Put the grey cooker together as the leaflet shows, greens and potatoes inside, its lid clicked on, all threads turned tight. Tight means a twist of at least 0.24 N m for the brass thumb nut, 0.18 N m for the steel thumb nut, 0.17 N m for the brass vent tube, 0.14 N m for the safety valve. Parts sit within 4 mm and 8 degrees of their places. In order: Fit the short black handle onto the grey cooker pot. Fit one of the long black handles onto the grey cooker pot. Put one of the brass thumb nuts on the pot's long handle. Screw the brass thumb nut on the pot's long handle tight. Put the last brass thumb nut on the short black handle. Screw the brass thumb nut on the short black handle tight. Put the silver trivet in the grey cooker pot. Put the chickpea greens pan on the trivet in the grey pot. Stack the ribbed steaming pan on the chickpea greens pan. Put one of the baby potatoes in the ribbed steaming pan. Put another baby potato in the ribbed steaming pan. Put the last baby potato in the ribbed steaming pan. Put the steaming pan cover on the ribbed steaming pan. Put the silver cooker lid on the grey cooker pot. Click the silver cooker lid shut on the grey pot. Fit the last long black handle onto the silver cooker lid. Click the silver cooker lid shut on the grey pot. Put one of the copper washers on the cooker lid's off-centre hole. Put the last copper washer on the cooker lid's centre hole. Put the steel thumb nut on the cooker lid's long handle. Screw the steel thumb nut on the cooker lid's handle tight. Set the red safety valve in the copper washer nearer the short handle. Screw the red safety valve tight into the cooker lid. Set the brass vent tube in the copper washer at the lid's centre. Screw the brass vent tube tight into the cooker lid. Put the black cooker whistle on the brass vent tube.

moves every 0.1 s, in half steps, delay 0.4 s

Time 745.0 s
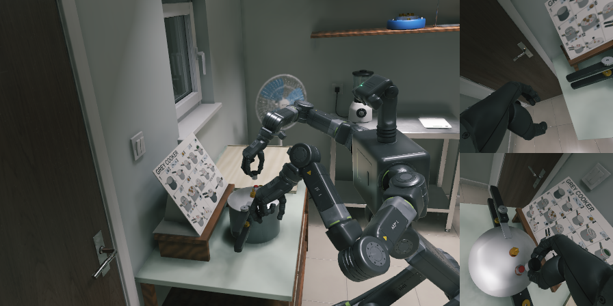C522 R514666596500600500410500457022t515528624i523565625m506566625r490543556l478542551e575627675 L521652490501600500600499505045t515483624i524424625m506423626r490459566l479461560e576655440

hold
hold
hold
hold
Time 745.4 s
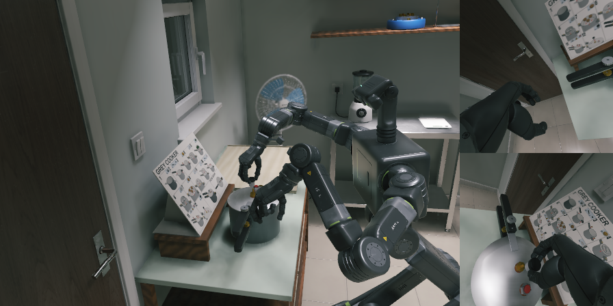C522 R511668587501600500413501450022t515528624i523565625m506566625r490543556l478542551e569628670 L521652490501600500600499505045t515483624i524424625m506423626r490459566l479461560e576655440

R502498502
R503498505
hold
hold
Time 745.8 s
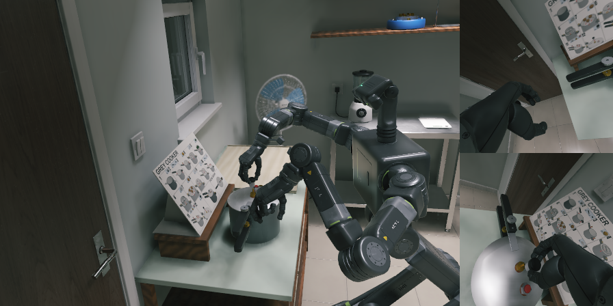C522 R511668588500600500414500450022t515528624i523565625m506566625r490543556l478542551e569628670 L521652490501600500600499505045t515483624i524424625m506423626r490459566l479461560e576655440

hold
hold
hold
hold
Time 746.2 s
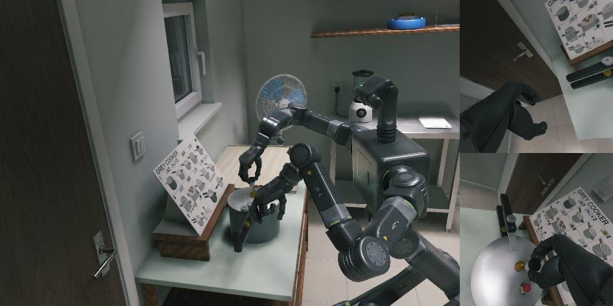C522 R511668588500600500414500450022t515528624i523565625m506566625r490543556l478542551e569628670 L521652490501600500600499505045t515483624i524424625m506423626r490459566l479461560e576655440

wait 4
R502498498
R503500494e497492494
R503502490
R505500491
R505500491
R505502493
R503506494
R502508498
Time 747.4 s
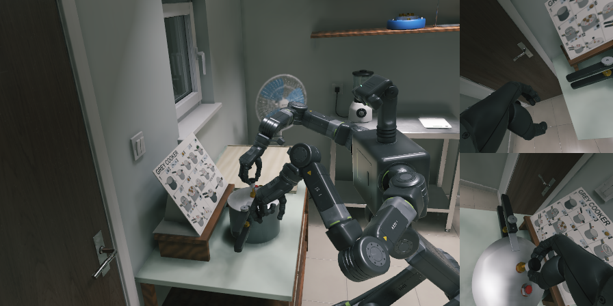C522 R511669587500600500414500450022t515528624i523565625m506566625r490543556l478542551e569627670 L521652490501600500600499505045t515483624i524424625m506423626r490459566l479461560e576655440

R502508500
R504508501
R502510500t500513496i499491497m501493498
R502510500
